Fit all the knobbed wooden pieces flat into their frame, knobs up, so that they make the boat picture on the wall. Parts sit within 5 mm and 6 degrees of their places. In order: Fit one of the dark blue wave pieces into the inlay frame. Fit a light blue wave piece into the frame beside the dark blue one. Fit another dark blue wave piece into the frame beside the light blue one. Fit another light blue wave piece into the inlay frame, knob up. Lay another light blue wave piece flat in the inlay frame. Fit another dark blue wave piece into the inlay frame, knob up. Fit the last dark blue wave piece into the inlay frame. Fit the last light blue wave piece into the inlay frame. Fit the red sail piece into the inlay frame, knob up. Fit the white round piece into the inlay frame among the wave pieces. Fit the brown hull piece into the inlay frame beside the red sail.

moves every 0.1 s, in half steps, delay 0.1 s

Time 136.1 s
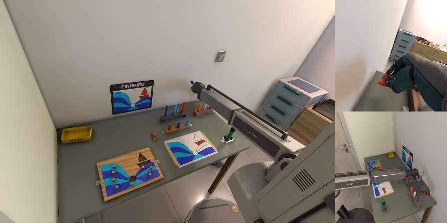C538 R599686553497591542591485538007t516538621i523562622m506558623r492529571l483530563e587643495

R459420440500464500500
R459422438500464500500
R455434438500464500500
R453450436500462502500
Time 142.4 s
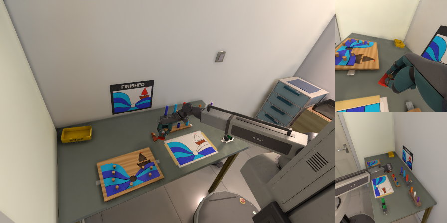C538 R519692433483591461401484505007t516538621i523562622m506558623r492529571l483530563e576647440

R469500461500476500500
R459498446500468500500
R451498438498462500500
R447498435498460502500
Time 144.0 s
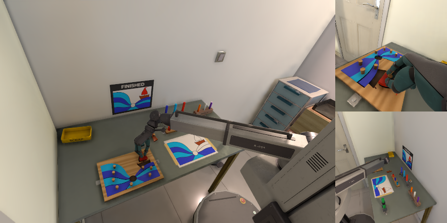C538 R493700399512590459420484442007t516538621i523562622m506558623r492529571l483530563e531655429

hold
hold
R500500504498500498500
R498504504496500496500
R496506504495500494500
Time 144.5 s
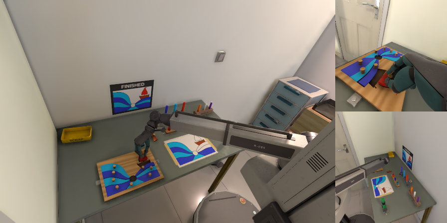C538 R493700399513590458420484442007t516538621i523562622m506558623r492529571l483530563e530656429

R498506504493500491500
R500506504
R500504502
R500502504
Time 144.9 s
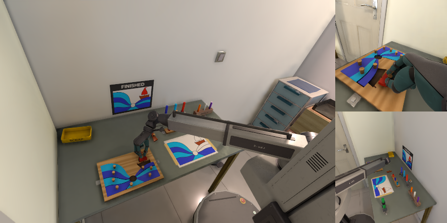C538 R492702399517588455420486442007t516538621i523562622m506558623r492529571l483530563e528658431

R497502506
R495502506
R496502504
R500502502503500506500
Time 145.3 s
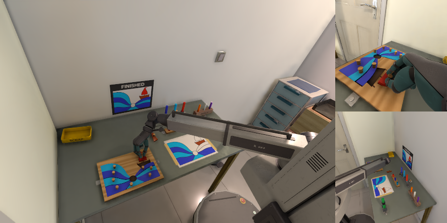C538 R491702399517588455420486442007t516538621i523562622m506558623r492529571l483530563e527658431

R504502498509500511500
R508504497509500511500l500500501
R508502499507500509500
hold
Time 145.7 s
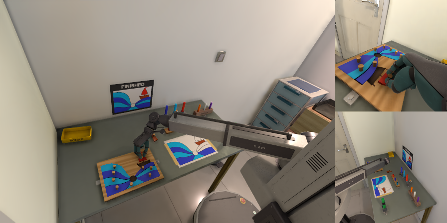C538 R492703399511591460421484441007t516538621i523562622m506558623r492529571l482530563e529658429

R502500500502500502500
Rm500498499
hold
R502498502
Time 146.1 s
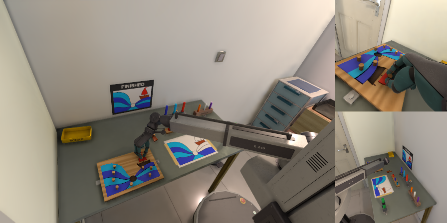C538 R492703399509592461421483441007t516538621i523562622m506558623r492529571l482530563e531658428

hold
hold
hold
hold
R502496500t500502500m500499500
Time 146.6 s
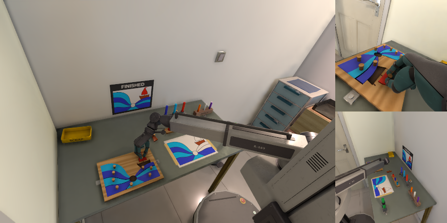C538 R492703399509592461421483441007t516538621i523562622m506558623r492529571l482530563e531658428

Rt500501500m500499500r500500501
R500496502t500499500i500501500m500501500r500500501
Rr500500499
R502496502t500499500i500502500m500502500r500500499
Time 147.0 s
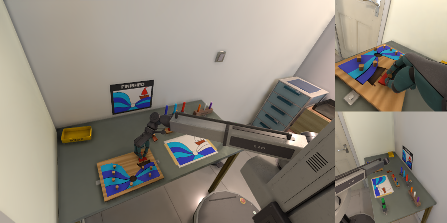C538 R492703399509592461421483441008t516537622i523563622m506559623r492529572l482530563e531658428

Rt500498500i500502500
R502492502t500494500i500505500m500505500
R502488502t499490500i500509501m500510500r500501503l500501503
R502478502t499491500
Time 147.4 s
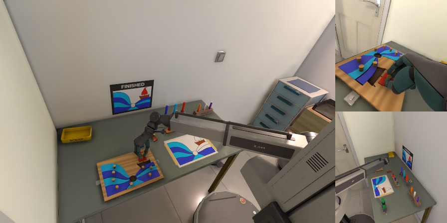C538 R492702399509592461421483441016t516534622i523566622m506563623r492530571l482530564e531657428

R502470502t499493500
R503458508i500501500r499501503l500501502
R510450519500504500500i500499500r499501503l500501502
R522450542500508500500i500498500l500501502
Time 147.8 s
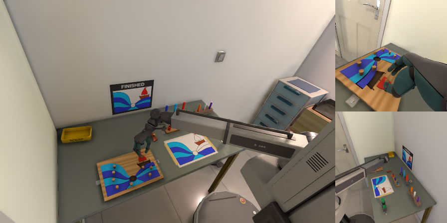C538 R493695400509592461421483441031t515525622i523572623m506570623r491531575l482531567e531652428

R533450563500512500500i500498500r500500502l500501502
R541448580500516498500l500501502
R545446586500516498500l500501502
R548446591500516498500l500500502
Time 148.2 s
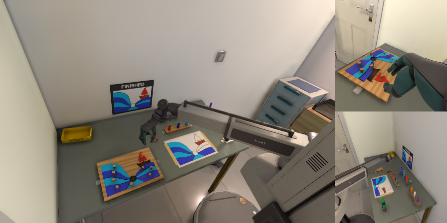C538 R500684413506592461415484449030t515525622i523570623m506570623r491531578l482532569e539642437

R548448591500518498500
R548450591500518498500
R548454593500518500500
R548460593500518500500
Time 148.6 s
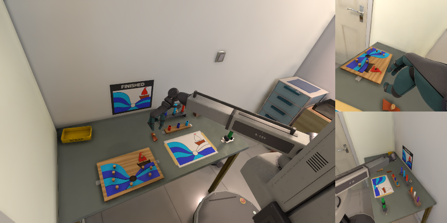C538 R509673432502592460409485461030t515525622i523570623m506570623r491531578l481532570e552632450

R550464593500518498500
R548468593500518498500
R548474593500518498500
R550482593500518498500
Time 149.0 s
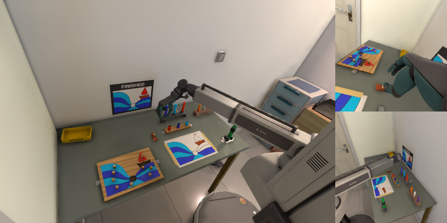C538 R519666452497592460405485474030t515525622i523570623m506570623r491531578l481532570e564626464

R550486593502518498500
R548492593502518498500
R548496593500518498500
R548500593500518498500
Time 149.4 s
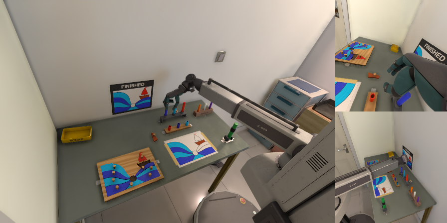C538 R529663471493592462402487486030t515525622i523570623m506570623r491531578l481532570e576623477

R550500593500518498500
R550500593500518498500
R550500593500518498500
R548500593500520498500
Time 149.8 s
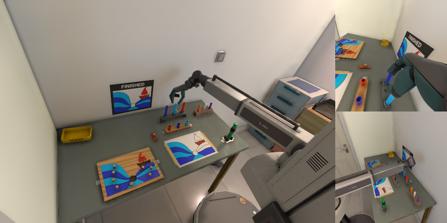C538 R539664491489592462401488500030t515525622i523570623m506570623r491531578l481532570e586622491

R548500591500520498500
R548500589502518498500
R545502582502516500500
R533510563500512500500
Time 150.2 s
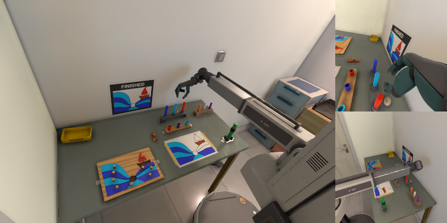C538 R549664510485592464402489513030t515525622i523570623m506570623r491531578l481532570e596622504

R522520542500508500500
R512536519
R505550506
R502564500
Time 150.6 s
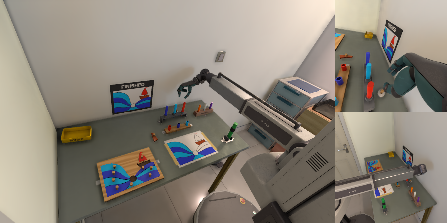C538 R553669517483592465402489518030t515525622i523570623m506570623r491531578l481532570e601626511

R502572500
R502576500
R502574500
R500566500
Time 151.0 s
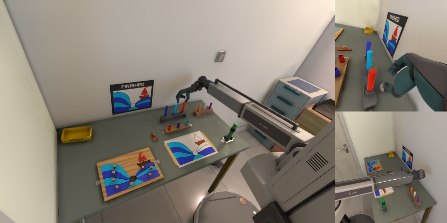C538 R553685517483592465402489518030t515525622i523570623m506570623r491531578l481532570e601639511

R500556500
R502538500
R502524500
R502510502
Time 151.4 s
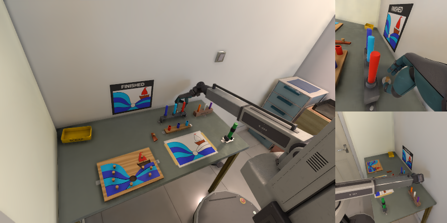C538 R553696517483592465402489518030t515525622i523570623m506570623r491531578l481532570e601650511

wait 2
R502498500
R500498500
R492498501
R486498501
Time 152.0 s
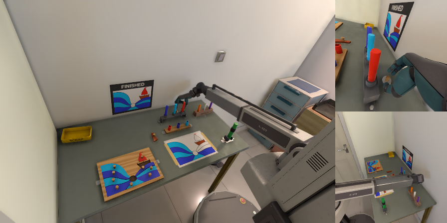C538 R553696517483592465402489518030t515525622i523570623m506570623r491531578l481532570e601651511

R482498502
R482498502
hold
hold
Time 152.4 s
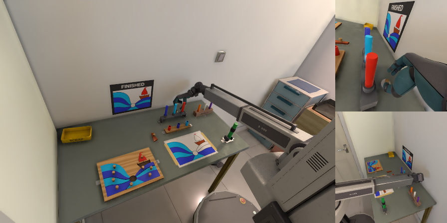C538 R549696517483592465402489518030t515525622i523570623m506570623r491531578l481532570e598651511

R500500500
hold
hold
hold
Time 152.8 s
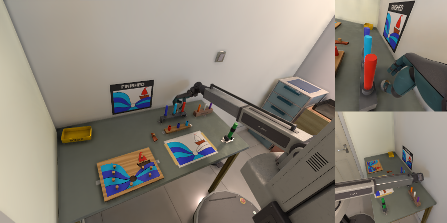C538 R548696517483592465402489518030t515525622i523570623m506570623r491531578l481532570e597651511

R502508500500502498500t500503501i500495500m501496500
R502518500t500504501i500493500m501494500
R502526500t500505500i500493499
R502528502t500506500i500493499m500494500
R502524502t500506500i500495499m500494500
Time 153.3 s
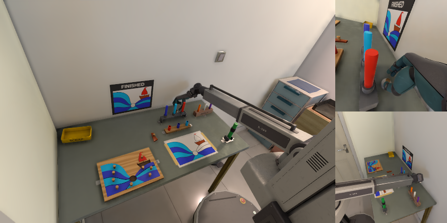C538 R548700517484592466402490519021t515528622i523564623m507565623r491531578l481532570e597653511

R502518500t500505500m500494500
R502510500t500505500i500498500m500494500
Rt500505500m500494500
R502502500t500500499m500499499
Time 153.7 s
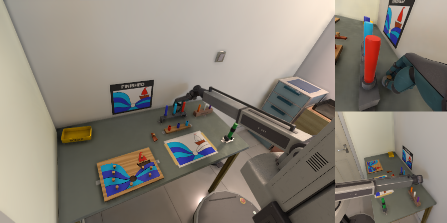C538 R549704517484592466402490519010t515534623i523560622m507559623r491531578l481532570e597657511

Rt500505498i500501500m499497498r500500499l501500500
Rt500507497m499497498r500499496l501500497
R500500502l502499496
Ri499497499m500497499r500499496
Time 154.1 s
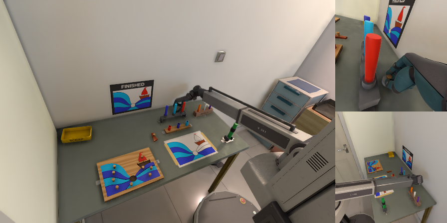C538 R549704517484592466402490519007t515536622i524560622m506557623r491531578l482532570e597657511

Rr500499496l501499496
R502500500m500497499r500499496l501500497
Rr500499496l501500497
Rr500499496l501500498
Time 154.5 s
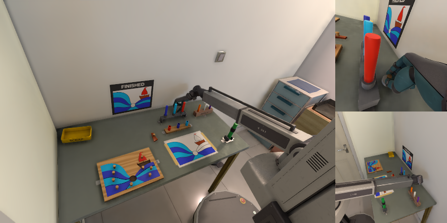C538 R548704517484592466402490519006t515537621i523560622m506556623r492530573l483531564e597657511

hold
hold
R502500500
Rr500500497l501500500
hold
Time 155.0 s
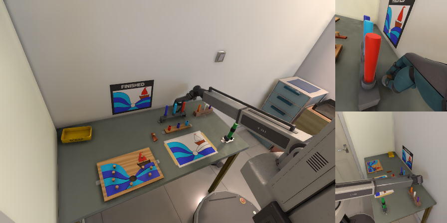C538 R549704517484592466402490519006t515537622i523560622m506556623r492529570l483531562e597657511

hold
hold
hold
R500500500
hold
hold
Rm500499500
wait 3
R502488500
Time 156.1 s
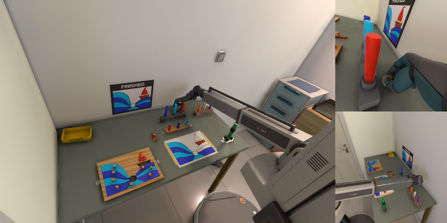C538 R548705517484592466402490519006t515537622i523560622m506556623r492529569l483530561e597658511

R502476500
R502462502
R502456502
R502468500
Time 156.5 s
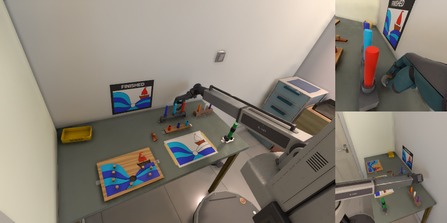C538 R548699517484592466402490519006t515537621i523560622m506557623r492529569l483530561e597654511

hold
hold
hold
R502486502
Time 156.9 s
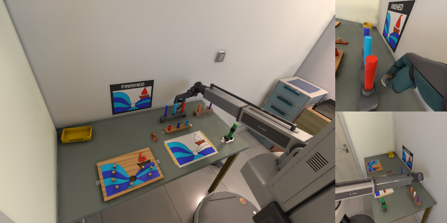C538 R548696517484592466402490519006t515537621i523560622m506557623r492529569l483530561e597650511

R502466502
R502442500
R502424500
R502414500
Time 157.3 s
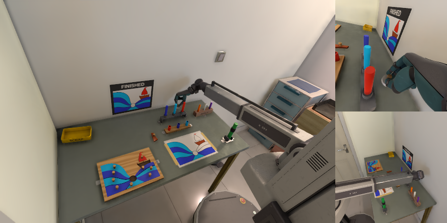C538 R548688517484592466402490519006t515537621i523560622m506557623r492529569l483530561e597644511

R502412502
R502412500
R500416500
R497438490
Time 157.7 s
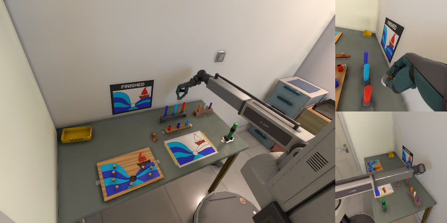C538 R549669517484593466402490519006t515537621i523560622m506557623r492529569l483530561e597628511

R490462473
R479482446
R470494425502500500500
R466498411
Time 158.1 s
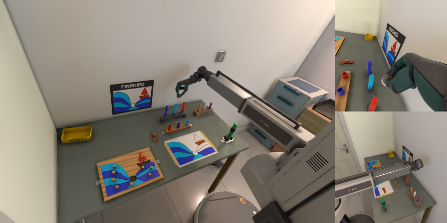C538 R545662509484593466402490519006t515537621i523560622m506557623r492529569l483530561e595620505

R462498404502500502500
R460498402
R460500404
R460500404502500500500
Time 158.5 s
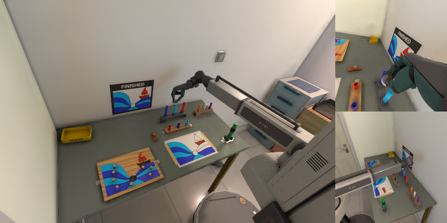C538 R537662489483593467402489519006t515537621i523560622m506557623r492529569l483530561e589620486

R460498404
R462498404
R462498404502500502500
R462500402
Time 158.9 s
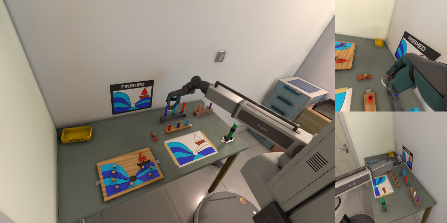C538 R528662468483593469402489519006t515537621i523560622m506557623r492529569l483530561e583620466

R460500404
R460502404502500500500
R460506404
R462510402
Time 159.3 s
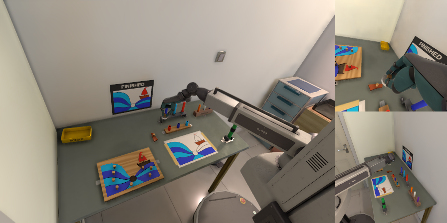C538 R519662447483594471402488519006t515537621i523560622m506557623r492529569l483530561e577620447

R462514404502498502500
R460518404
R460524404
R460528404502500500500
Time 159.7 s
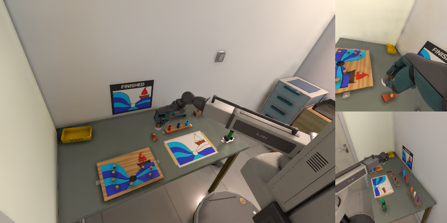C538 R510666426482594472402487518006t515537621i523560622m506557623r492529569l483530561e570623429

R460530404
R460534404
R462536406502502502500
R462538406
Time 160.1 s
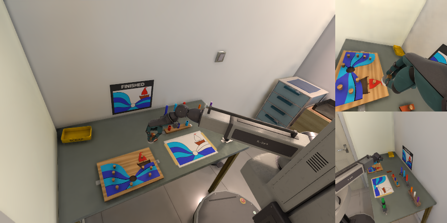C538 R502673405483595473402487518006t515537621i523560622m506557623r492529569l483530561e563628411

R460542404502500500500
R460544404
R460546404502500500500
R462544408502500502500
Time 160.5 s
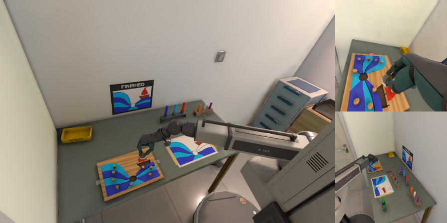C538 R493682384482595475402487518006t515537621i523560622m506557623r492529569l483530561e555636393

R465542415
R474538433
R482536456500500500500
R492536479
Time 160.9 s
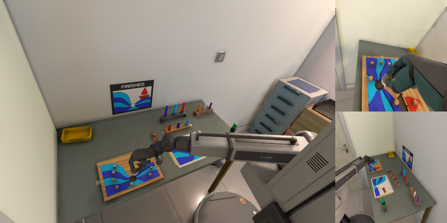C538 R486692368482595476403486518006t515537621i523560622m506557623r492529569l483530561e549644378

R499536494
R502530502
R502520504
hold
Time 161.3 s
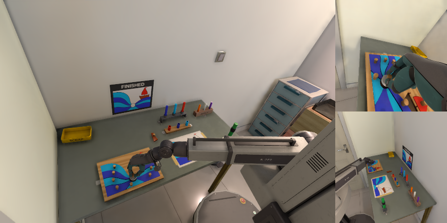C538 R485699366482595476403486518006t515537621i523560622m506557623r492529569l483530561e547650375

R502502502
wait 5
R502498504
hold
hold
